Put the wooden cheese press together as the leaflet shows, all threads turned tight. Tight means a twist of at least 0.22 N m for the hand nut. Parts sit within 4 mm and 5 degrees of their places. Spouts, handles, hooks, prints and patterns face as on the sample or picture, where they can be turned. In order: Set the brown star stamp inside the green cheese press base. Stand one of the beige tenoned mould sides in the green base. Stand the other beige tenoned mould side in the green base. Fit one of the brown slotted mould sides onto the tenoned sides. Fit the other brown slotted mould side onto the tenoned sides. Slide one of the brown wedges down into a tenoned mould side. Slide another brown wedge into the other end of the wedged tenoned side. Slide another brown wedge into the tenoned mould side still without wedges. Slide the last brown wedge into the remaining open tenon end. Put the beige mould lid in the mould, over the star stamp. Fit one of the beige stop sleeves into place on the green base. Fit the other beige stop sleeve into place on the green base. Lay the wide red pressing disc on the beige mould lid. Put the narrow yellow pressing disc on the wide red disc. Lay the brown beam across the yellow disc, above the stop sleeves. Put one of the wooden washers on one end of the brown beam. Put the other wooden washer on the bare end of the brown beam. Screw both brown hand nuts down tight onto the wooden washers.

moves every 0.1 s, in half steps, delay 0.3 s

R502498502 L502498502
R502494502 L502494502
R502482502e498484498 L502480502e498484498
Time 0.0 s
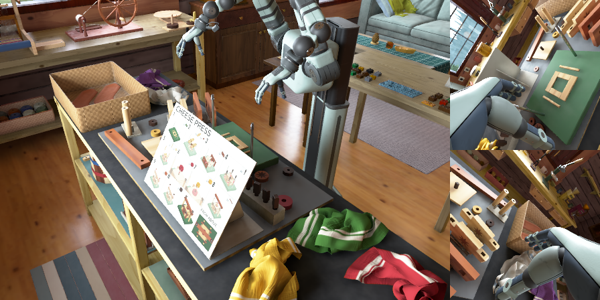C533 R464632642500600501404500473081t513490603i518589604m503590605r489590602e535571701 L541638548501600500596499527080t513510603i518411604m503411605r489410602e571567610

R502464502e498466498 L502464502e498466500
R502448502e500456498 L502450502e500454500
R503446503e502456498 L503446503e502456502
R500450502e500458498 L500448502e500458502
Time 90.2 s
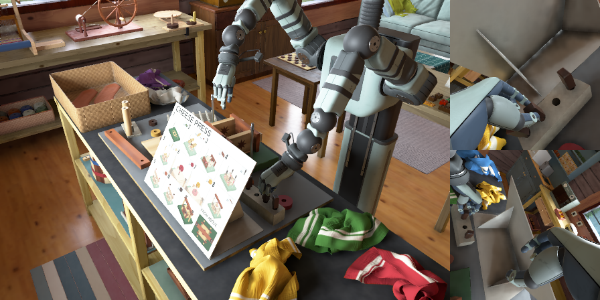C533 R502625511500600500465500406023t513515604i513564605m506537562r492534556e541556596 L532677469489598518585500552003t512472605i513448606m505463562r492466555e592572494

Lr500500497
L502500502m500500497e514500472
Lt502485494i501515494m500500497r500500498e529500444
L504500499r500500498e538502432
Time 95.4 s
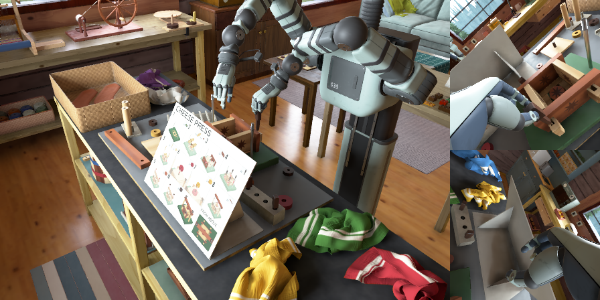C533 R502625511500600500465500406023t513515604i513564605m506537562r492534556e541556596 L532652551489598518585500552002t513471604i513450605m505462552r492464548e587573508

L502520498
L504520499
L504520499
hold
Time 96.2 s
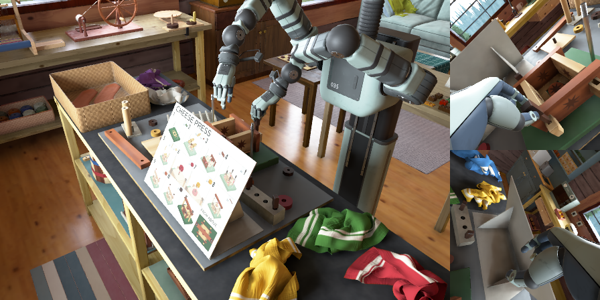C533 R502625511500600500465500406023t513515604i513564605m506537562r492534556e541556596 L531659551488598515585503553002t513471604i513450605m505462552r492464548e585577511

Lt500497499i500503499
Lt500501500i500499500
hold
Lt500501500i500499500
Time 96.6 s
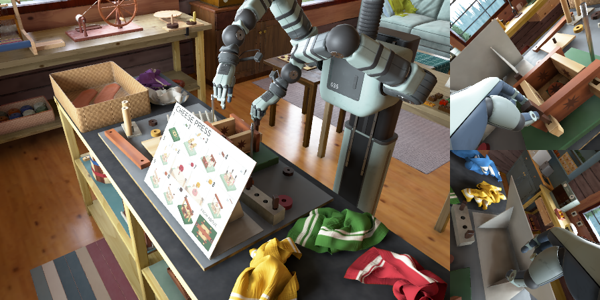C533 R502625511500600500465500406023t513515604i513564605m506537562r492534556e541556596 L531659551488598515585503553002t513471604i513450605m505462552r492464548e585577511

L504496499t500501500
L504482499t500503500i499498500
L502464500i499498500
L502456502i500498500
L504458501m500501504r500501503
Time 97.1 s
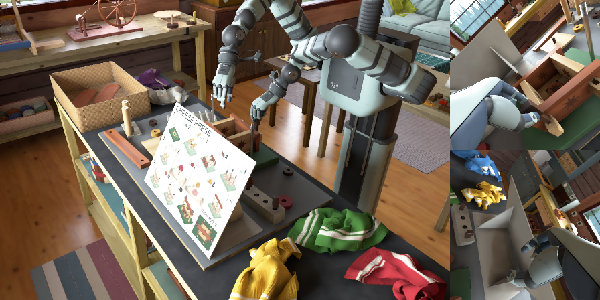C533 R502625511500600500465500406023t513515604i513564605m506537562r492534556e541556596 L531659551488598515585502553006t513473605i513448605m505462552r492464548e585576510

L504472499r500501504
Lm500501507r500501505
Lm500500503r500501505
hold
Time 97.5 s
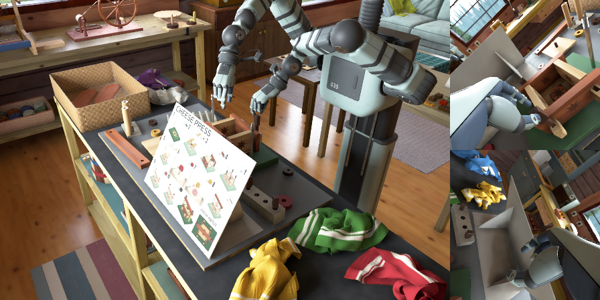C533 R502625511500600500465500406023t513515604i513564605m506537562r492534556e541556596 L531651551488598515585503553009t513476605i513446605m505463554r492465549e588572510

Lt500498500i500502500m500500504r500500503
Lt500495500i500505500r500500501
hold
Lt500495500i501506500
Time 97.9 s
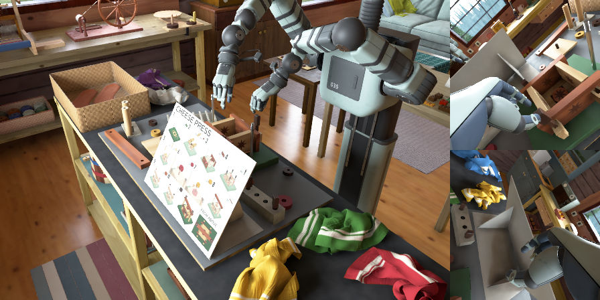C533 R502625511500600500465500406023t513515604i513564605m506537562r492534556e541556596 L531651551488598515585503553009t513476605i513445605m505463558r492466555e588572510

L502500500t500495500i501506500
L502510500i501506500
L502522500t500495500i501506500
L502526500t499495500
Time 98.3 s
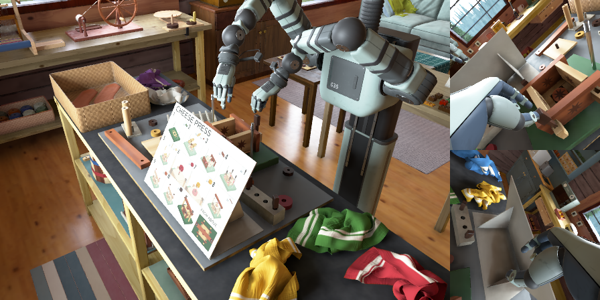C533 R502625511500600500465500406023t513515604i513564605m506537562r492534556e541556596 L531651551488598515585503553001t513470605i513451606m505463562r492466555e588572510

L502526500t500497499i500504499
L504530501t500493497i501508497m500500499r500500499
L504538499t500493497i501509497m500500497r500500497
L504542499t500492497e481534498
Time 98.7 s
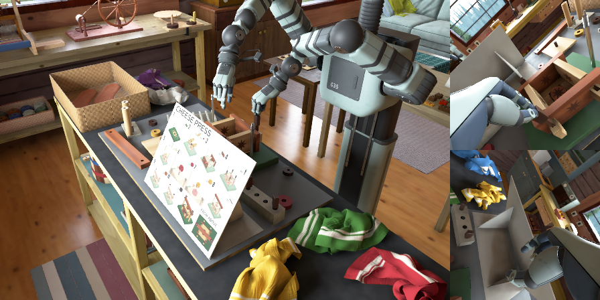C533 R502625511500600500465500406023t513515604i513564605m506537562r492534556e541556596 L531654551487598515585503553000t513466605i514456606m505463562r492466555e587574510

L504542499t500490497i501510496m500500497e481536496
L502532500t500489496i502511496m500500497r500500498e485528497
L503522497t500488496i502512495r500500498
hold
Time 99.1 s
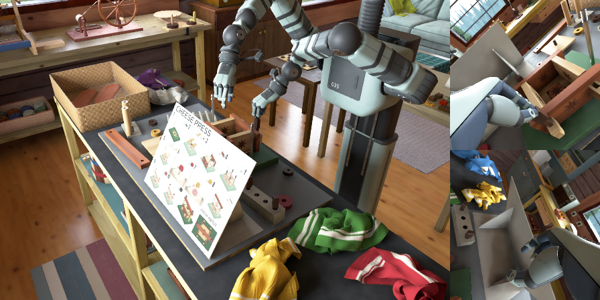C533 R503625511500600500465500406023t513515604i513564605m506537562r492534556e541556596 L531659551487598515585503553000t514467604i514457605m505463560r492466553e584578510

Lt500487495m500500497r500500498
L502510498
L502502498
L502492498m500500498r500499498
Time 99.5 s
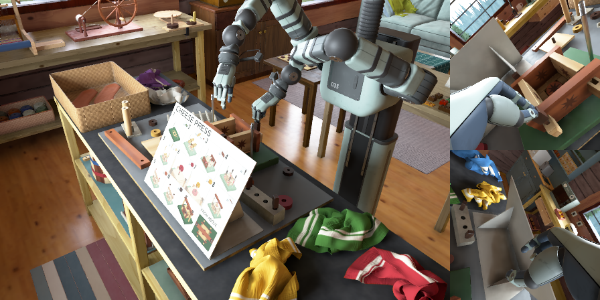C533 R503625511500600500465500406023t513515604i513564605m506537562r492534556e541556596 L531661551487598515585503553000t513467605i514457605m506463557r492466551e583579510

hold
L504502501t501491498i502509497m500499499
L506514501t501491497i502510496r500499499
L506526501t502489497i502511496
